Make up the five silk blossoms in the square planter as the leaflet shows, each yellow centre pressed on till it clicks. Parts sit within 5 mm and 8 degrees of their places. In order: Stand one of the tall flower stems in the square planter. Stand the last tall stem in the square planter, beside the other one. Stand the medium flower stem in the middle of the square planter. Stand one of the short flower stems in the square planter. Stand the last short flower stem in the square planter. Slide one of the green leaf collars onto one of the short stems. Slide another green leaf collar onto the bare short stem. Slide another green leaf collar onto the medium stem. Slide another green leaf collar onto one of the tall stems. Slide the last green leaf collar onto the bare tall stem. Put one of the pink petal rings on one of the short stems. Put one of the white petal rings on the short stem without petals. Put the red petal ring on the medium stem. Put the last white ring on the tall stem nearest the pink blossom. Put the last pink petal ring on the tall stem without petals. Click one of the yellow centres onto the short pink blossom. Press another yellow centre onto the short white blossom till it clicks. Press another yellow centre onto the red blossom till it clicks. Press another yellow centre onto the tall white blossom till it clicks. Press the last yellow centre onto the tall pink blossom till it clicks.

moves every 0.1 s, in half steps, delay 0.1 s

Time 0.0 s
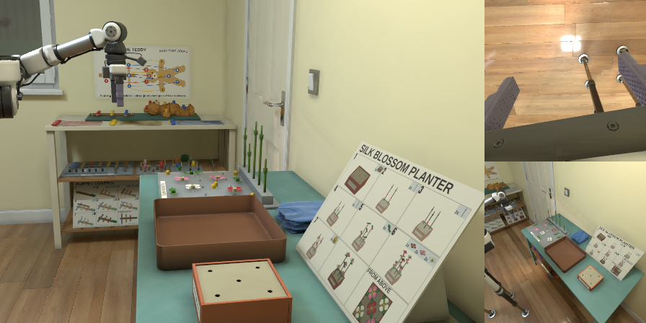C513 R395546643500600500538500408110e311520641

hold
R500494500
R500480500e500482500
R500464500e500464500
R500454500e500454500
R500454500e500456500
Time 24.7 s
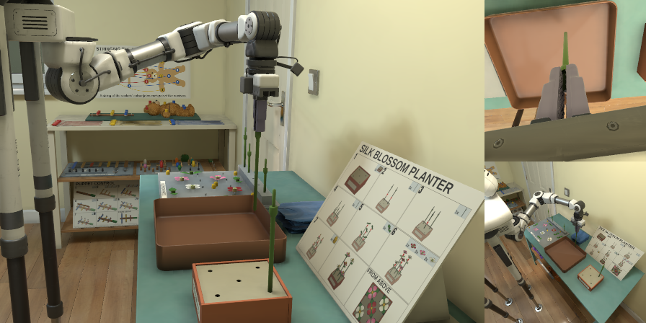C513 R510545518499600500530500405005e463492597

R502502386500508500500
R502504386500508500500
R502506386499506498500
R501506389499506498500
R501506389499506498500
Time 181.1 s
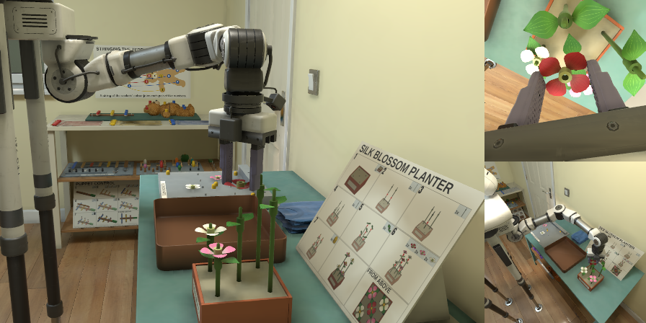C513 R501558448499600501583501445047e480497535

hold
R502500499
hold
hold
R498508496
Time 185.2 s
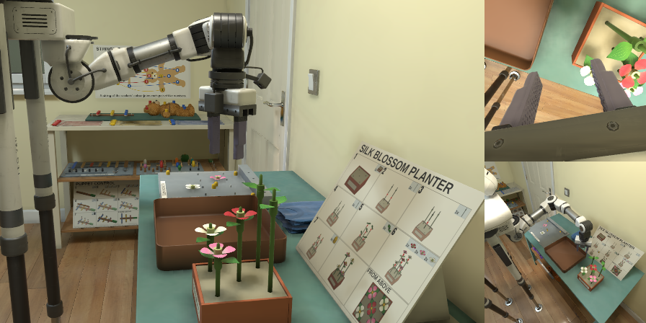C513 R492550477500600501572500431055e477491565

R472522607501514502500
R474526606500514500500
R474528606500514500500
R474528606501512502500
R473530604501512502500
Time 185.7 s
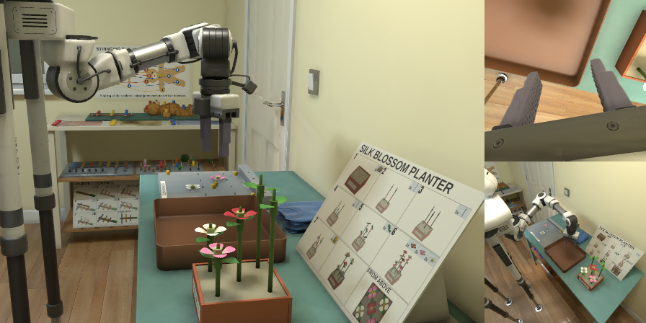C513 R485556506500600500562500422055e466494594

R473534604501514502500
R473534604501514502500
R475534603501514502500
R477534602500514500500
R477536602502512499500
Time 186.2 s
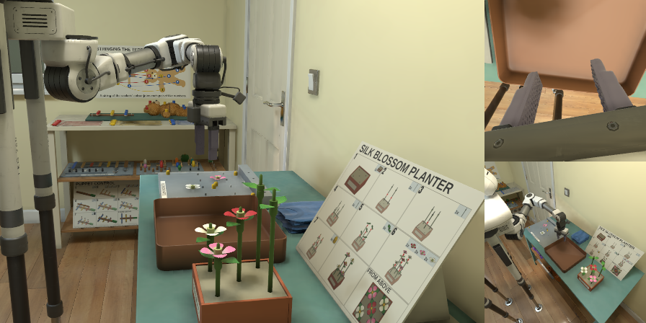C513 R478564534500600500552500415055e446501618

R475538603503512501500
R477538602501514502500
R476538601500514500500
R476538601500512500500
R478540601502512499500
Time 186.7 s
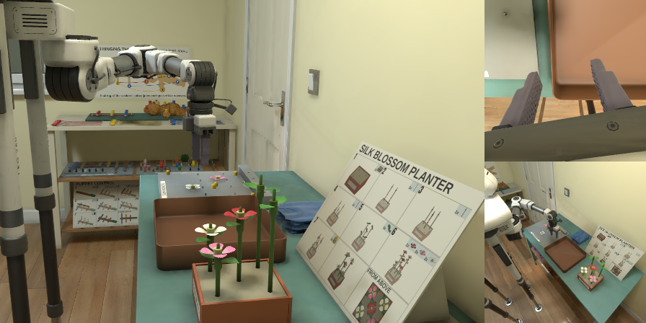C513 R471575562500600500541500409055e417509633

R478542601503514501500
R478542601501514502500
R480542601500514500500
R480542601502514499500
R480542601502512499500
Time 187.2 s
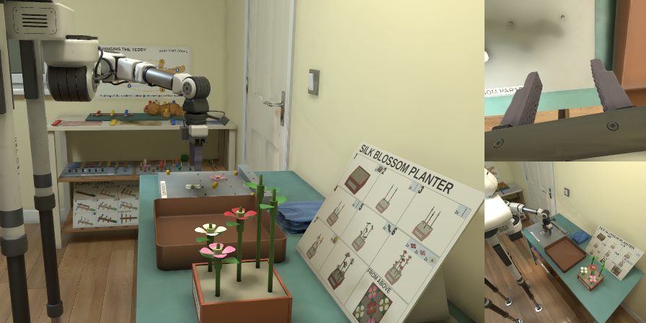C513 R466586589500600499529499404055e390514637

R482544600500512500500
R484544599500514500500e453518493
R485542593502512499500e463522494
R487540583502510499500
R492530563
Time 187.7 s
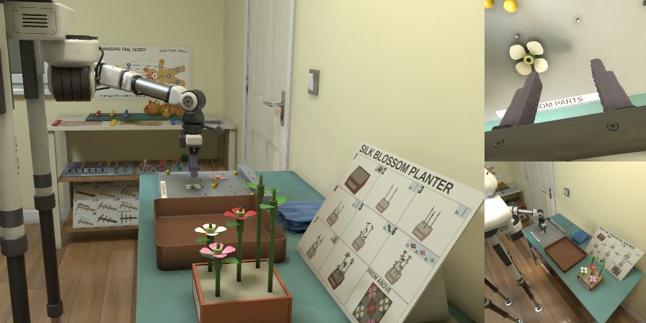C513 R461598616500600499517499402055e375519635

R495520543
R498510522
R500504509
R501500502
hold
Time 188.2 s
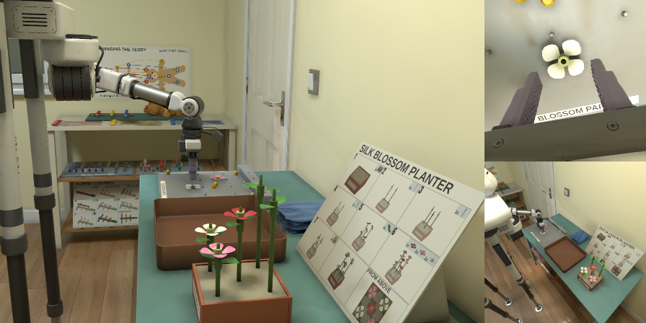C513 R460603626500600500515500401055e373521635

hold
R500506500
R500516500
R500526500
R501530502501498502500
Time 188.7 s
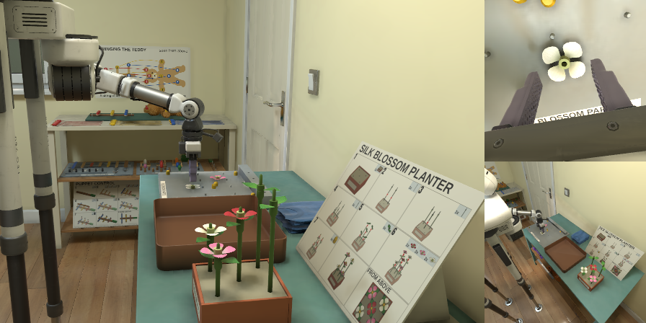C513 R460605626500600500515500401055e373521635

R501530502
R502526499
R502518499
R500510500500500500487
R500506500
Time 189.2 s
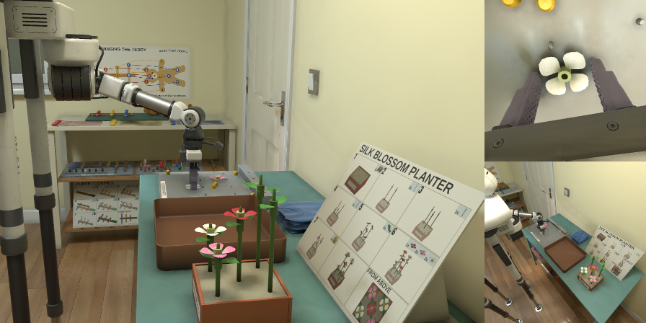C513 R460612626499600500516500401055e375525635

R500504500
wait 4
R500500500500500500494
hold
hold
R500488500
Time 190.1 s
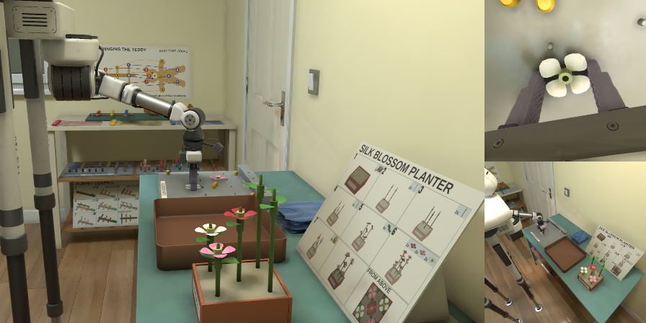C513 R460612626499600500516500401047e375525635

R499474498
R502460495e491482500
R503450489e496480500
R502456487
R502468487
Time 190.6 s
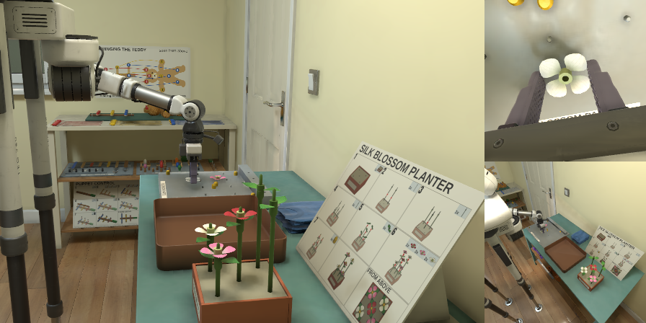C513 R460604625500600500516500401047e374522635

R503482492
R501494497
hold
hold
R504492482500498500500
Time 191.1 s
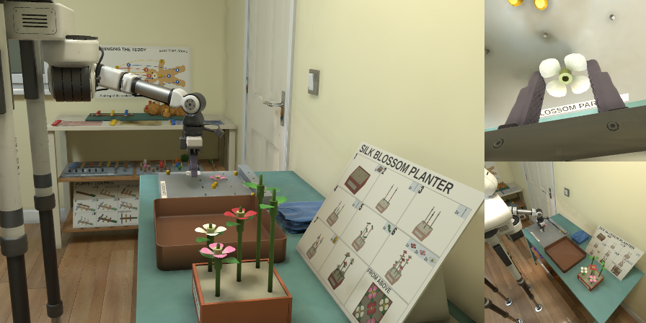C513 R461600623499600500516500401047e374519635

R512480462500496500500
R518470443500492500500
R522464430500490500500
R525462422500490500500
R524462420498488501500e544492506
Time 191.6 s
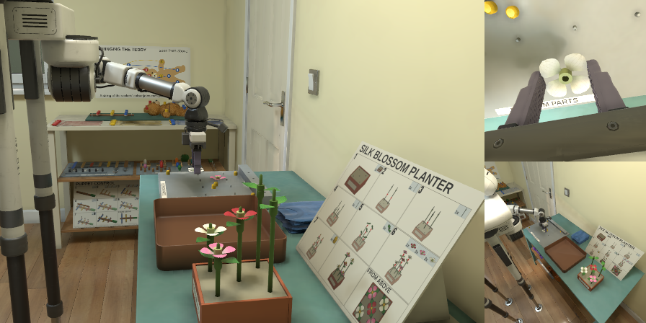C513 R465593610500600501522501402047e380516636

R524464420497488499500e547494505
R525464422500490500500e560490503
R526464421500490500500
R525466419500490500500
R524466420498490501500
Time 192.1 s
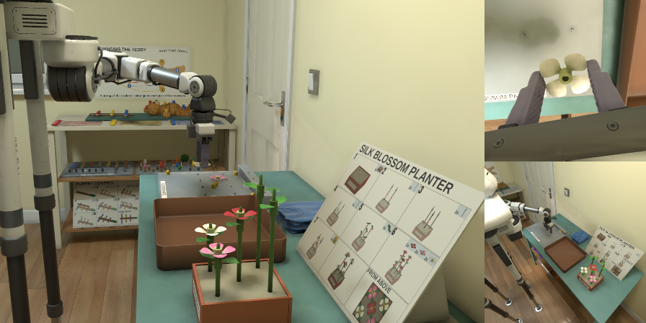C513 R471583588499600500532501405047e395513637

R525468422497490499500
R524470420499488498500
R524470420500488500500
R525470419500490500500
R525470419498490501500
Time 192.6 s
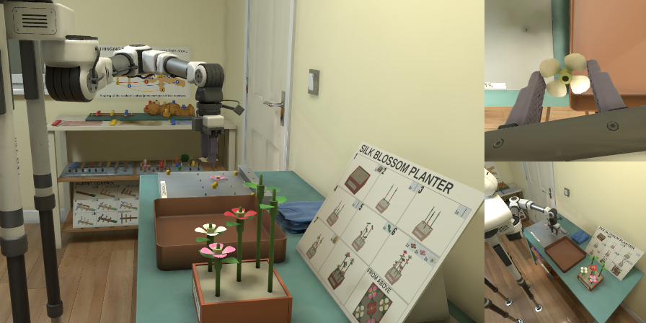C513 R478574566499600500542501409047e416508634

R524470420498490501500
R524470420500490500500
R525472419499490498500
R525472419499490498500
R525472419498488501500
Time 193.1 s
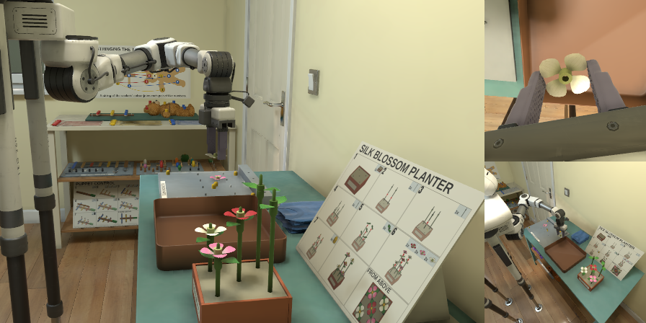C513 R484566544499600500551500414047e438503624

R525474417500488500500
R526474416500490500500
R526474416499490498500
R526474416497490499500
R525476415497490499500
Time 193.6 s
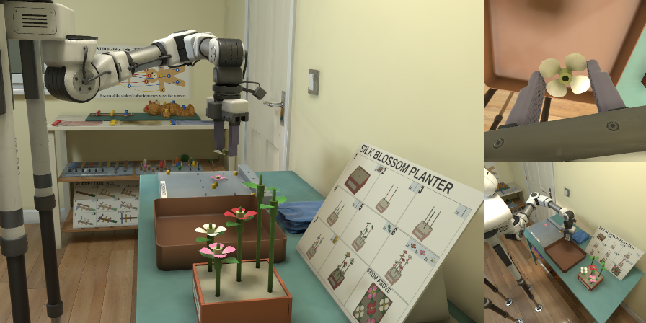C513 R491559522499600500559501419047e457497607

R525478415500488500500
R525478415500488500500
R527478414499488498500
R526480412499490498500
R526480412500490500500
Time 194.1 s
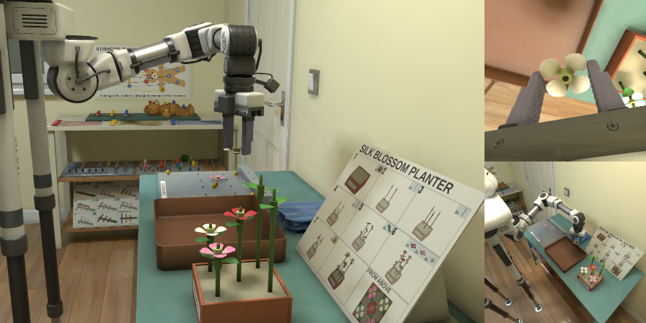C513 R498553498499600500568501426047e470493587

R526482412500488500500
R527484409499488498500
R528484406499488498500
R528486406499488498500
R530490406499488498500
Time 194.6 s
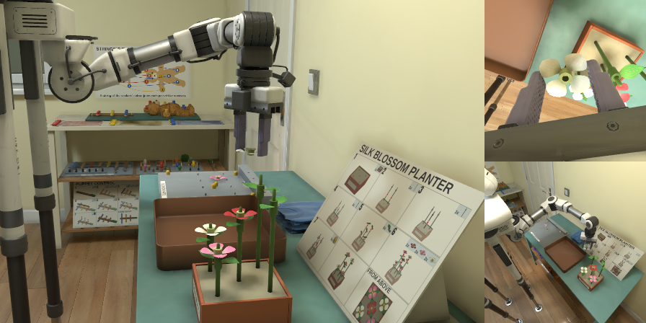C513 R506548474499600500575501434047e478492562

R530494406497488499500
R529498404497488499500
R530504406499490498500
R529508413499490498500
R521510433499494498500
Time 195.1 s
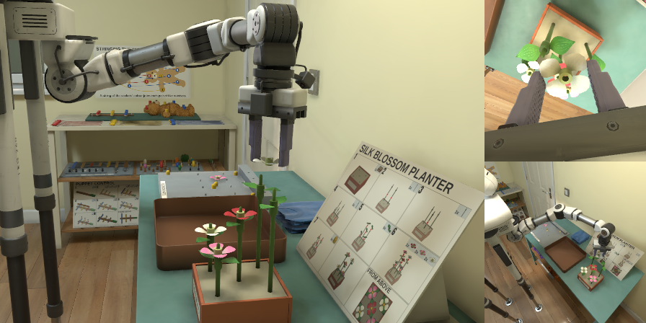C513 R513548448498600500582501443047e479494534

R514510457
R509508477
hold
hold
hold
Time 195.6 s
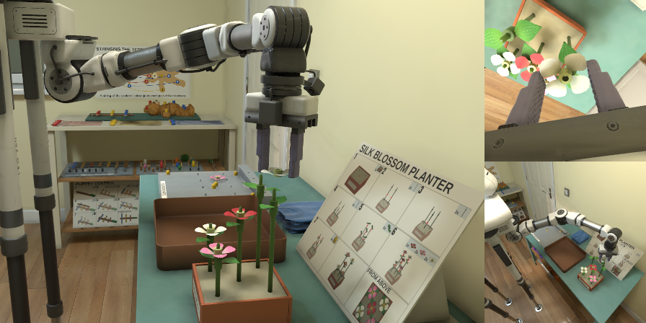C513 R516550440499600499583500444047e477498521

hold
R498504492
R494508485
R492512480
R494514480
R495512487
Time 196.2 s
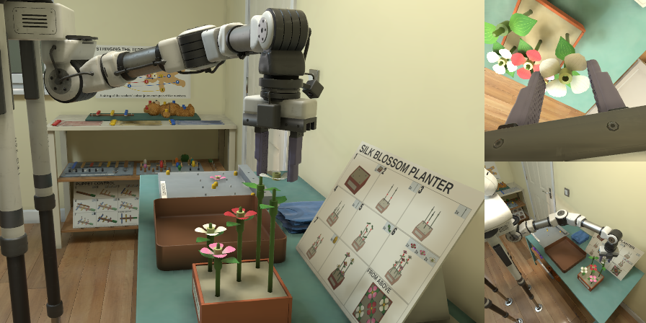C513 R515551437499600499583500444047e477498519

R498508492
R498506496
R500508500
R500510500
R500510500
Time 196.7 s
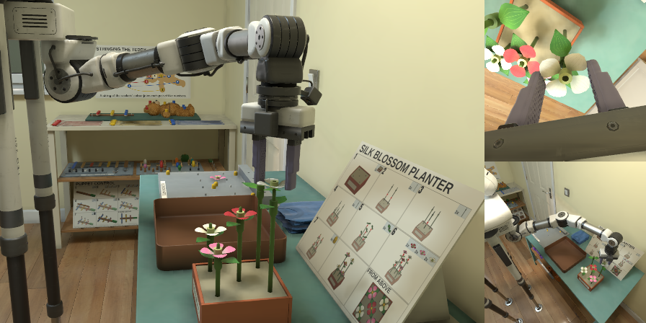C513 R514554435499600499583500444047e476500517

R500506500
hold
hold
R500506500
R500512500
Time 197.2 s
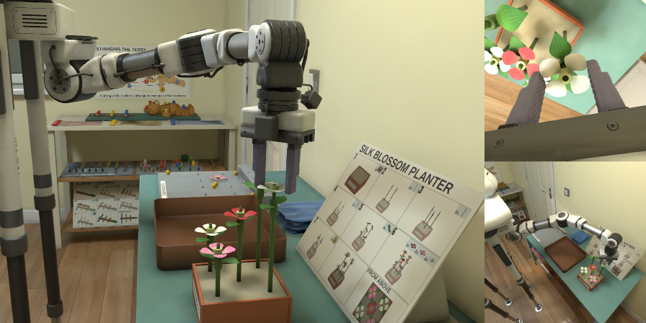C513 R514555435499600499583500444047e477500517

R500516500
R500518500500500500514
R500514500500500500508
R500508500
hold
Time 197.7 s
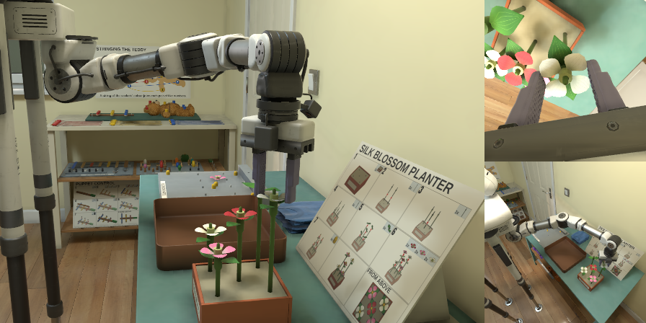C513 R514559435499600499583500444047e477502517

hold
hold
hold
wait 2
R500480500
R499462503
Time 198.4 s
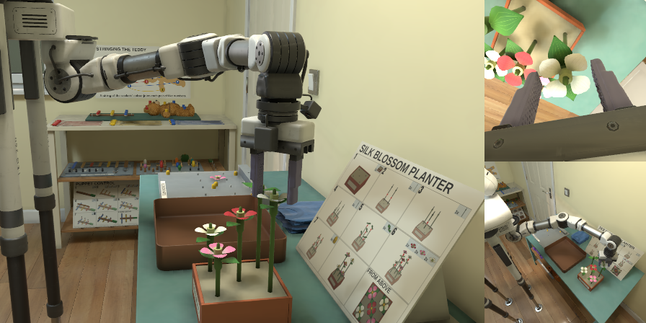C513 R514559435499600499583501444055e477502517

R498454513500496500500
R494460528500492500500
R489472557500486500500
R485486584501482502500
R486498602501482502500
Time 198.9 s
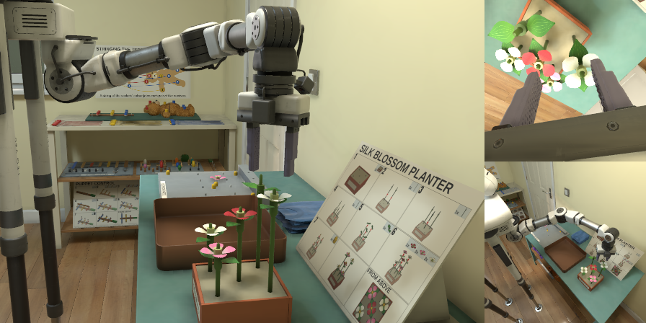C513 R512549444499600499587500451055e478496525

R482508609501480502500
R480512609500478500500
R480514609500480500500
R482518609501480502500
R482520609501478502500
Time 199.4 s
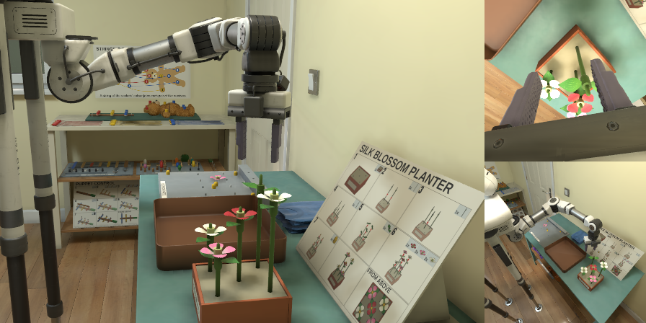C513 R508551473500600499595500468055e479492556

R481522607501478502500
R481522607501480502500
R483524606501480502500
R484524608501480502500
R481524607501478502500
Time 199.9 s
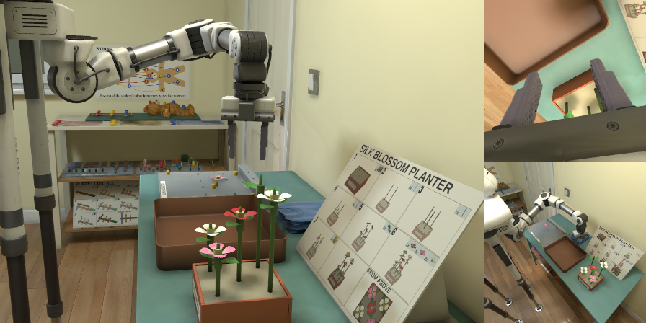C513 R503557502500600499599500487055e471491583

R481524607500478500500
R481526607500480500500
R483528606501480502500
R483528606501480502500
R482526604501480502500
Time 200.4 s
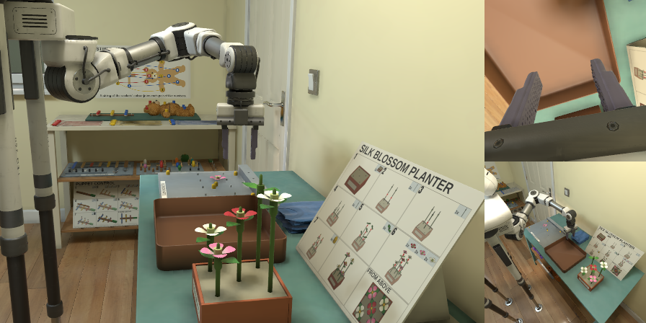C513 R498564531499600499600501507055e456493606

R482526604502480499500
R483528606502478499500
R483530606501478502500
R483528606501480502500
R482530604500480500500
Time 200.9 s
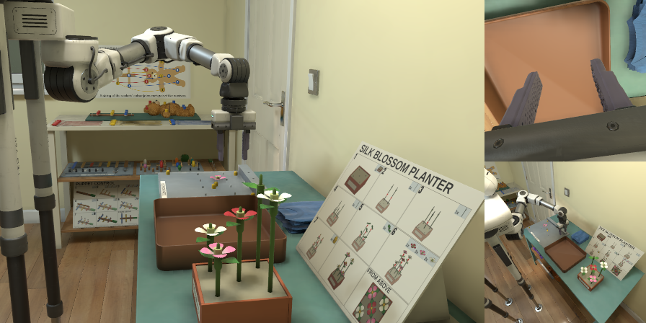C513 R494572559499600499596501526055e435495623

R482530604502480499500
R483530606502480499500
R484530603500480500500
R484530603500478500500
R482530604501478502500
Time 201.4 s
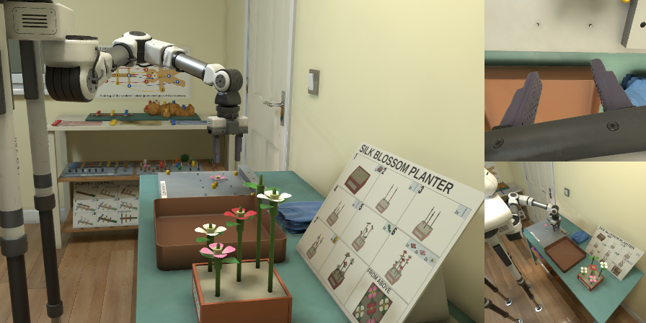C513 R489580587500600499590500544055e415499632

R483532606503480501500
R485532605502480499500
R484532603500480500500
R484532603500480500500
R484534603502478499500
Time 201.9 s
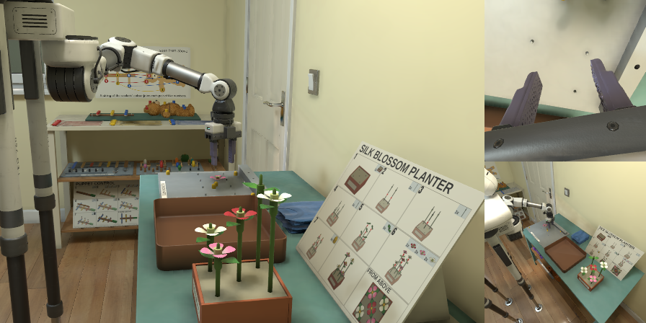C513 R485589616499600499579501561055e402504635

R484534603502478499500
R485534605502480499500
R486534602502480499500
R486534595500482500500
R490530584500484500500
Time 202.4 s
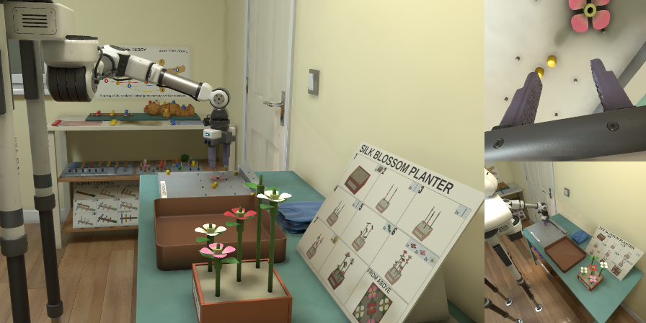C513 R481598644500600500566500575055e395510637

R493524565
R495516543
R498508522
R499504507
hold
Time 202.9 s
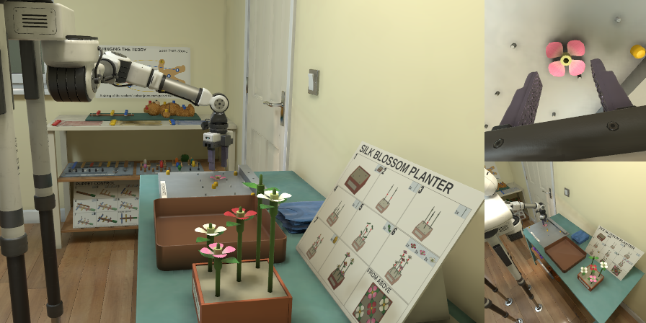C513 R479603656500600499562501578055e396515637

hold
hold
R501506502502506499500
R501516502502514499500
R500526500500518500500
R500530500501516502500
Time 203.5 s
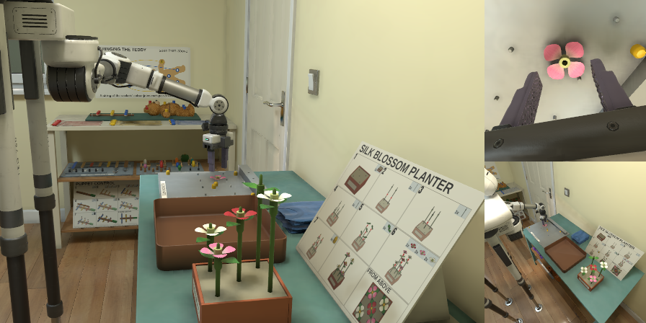C513 R479605656500600500566499575055e396516637

R500530500501512502500
R500526500500506500500
R500518500
R500510500500500500487
R500506500
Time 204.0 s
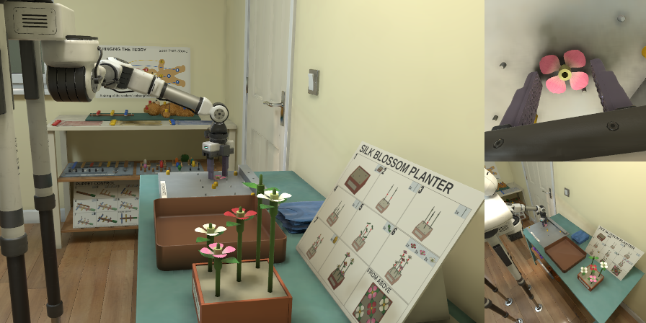C513 R479612657500600500572500569055e397520637

R500504500
hold
hold
hold
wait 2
R500490500
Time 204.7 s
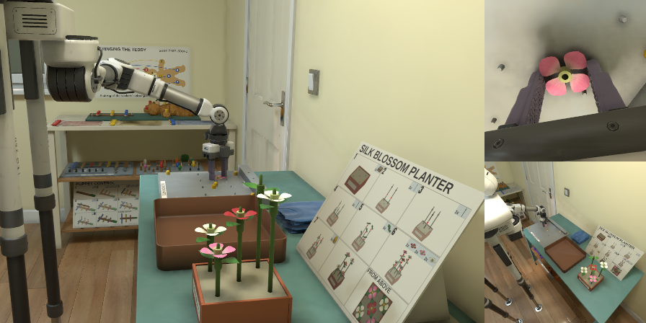C513 R479613657500600500572500569047e398521637

R499476498
R501458493
R502448490
R501454488
R500468487
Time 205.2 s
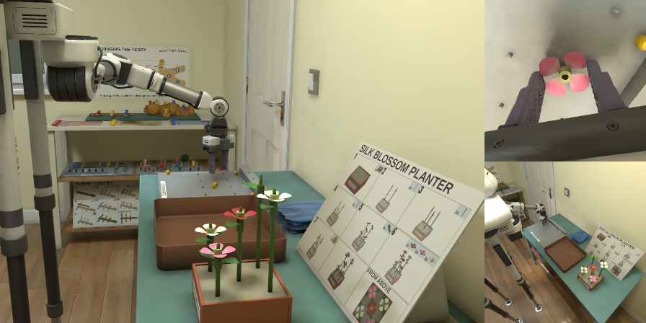C513 R479605655500600501572500569047e396516637

R503482492
hold
R500500500
hold
R501500497
R503490485500504500500
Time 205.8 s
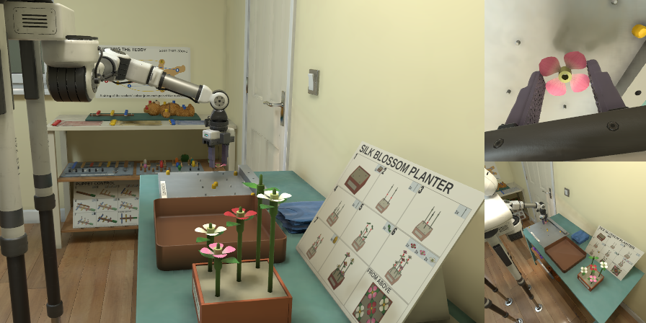C513 R479600654500600500572500569047e395513637

R505476466500510500500
R510462441500514500500
R513454421500518500500
R517450408500520500500
R516452401498522501500
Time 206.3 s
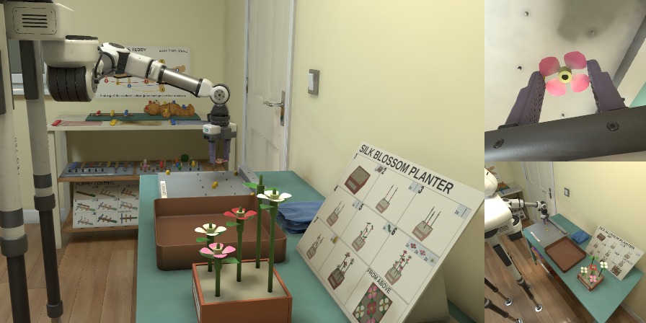C513 R481593642500600501579499561047e395507636

R517454399498522501500
R517456399498522501500
R519458398500522500500
R519460398500522500500
R518462396498522501500
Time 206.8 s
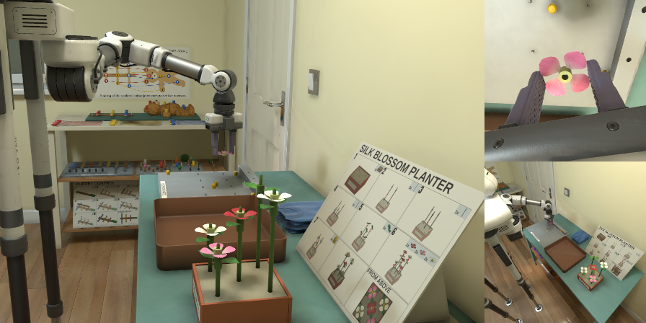C513 R486580615500600501590499544047e401499634

R518462396498522501500
R519464393500522500500
R519466393500522500500
R519468393498522501500
R520468395498522501500
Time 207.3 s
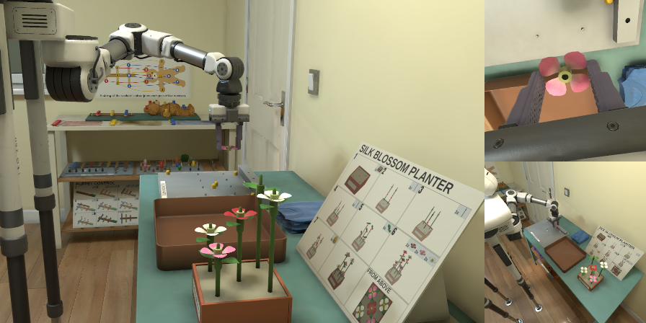C513 R491570586500600501597499525047e415492630

R519470393500522500500
R518470391500522500500e576508472
R518472391500522500500e580526472
R519474393497522499500
R519476393498522501500
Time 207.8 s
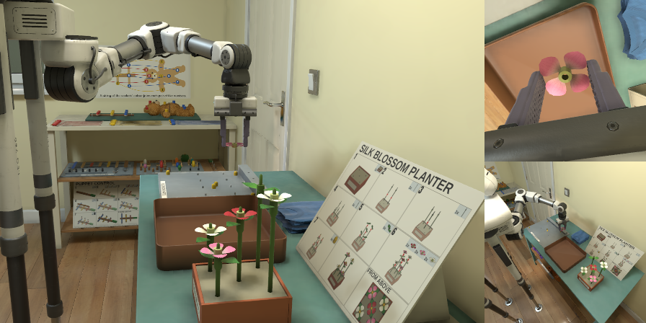C513 R496562557500600501600500504047e435492622

R519476393500522500500
R520476391499522498500
R520478391499522498500
R518480391500522500500
R518482391500522500500
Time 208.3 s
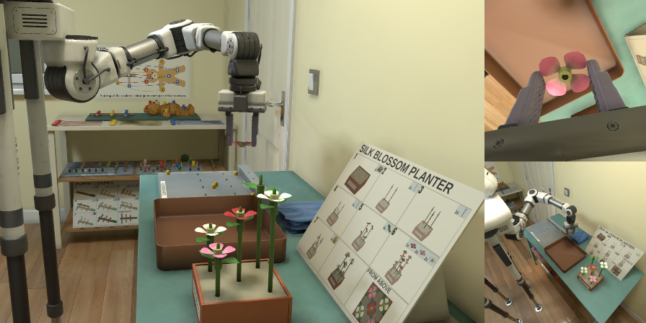C513 R501555528500600501599500483047e456490605

R520484391500522500500
R520486391499522498500
R519488389499522498500
R519492389500522500500
R520494391500522500500
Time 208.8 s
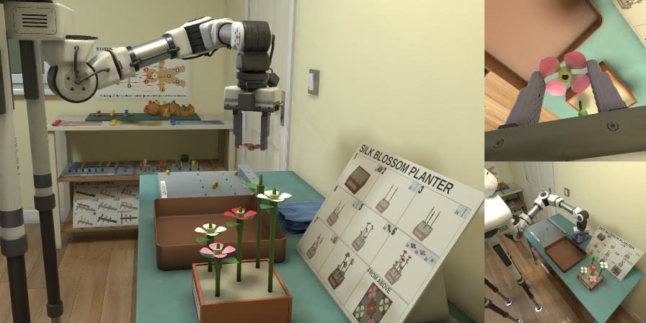C513 R506551498500600501593500463047e472490581

R520498391499522498500
R518502396499520498500
R515508408499518498500
R511510431
R508508455
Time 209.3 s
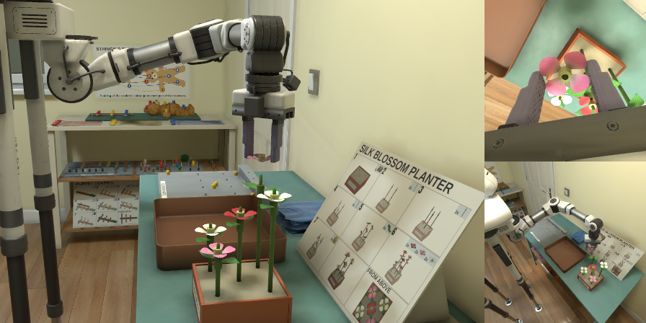C513 R510551469500600501584501446047e480493553

R507504478
R503502492
hold
R500500500500502500500
hold
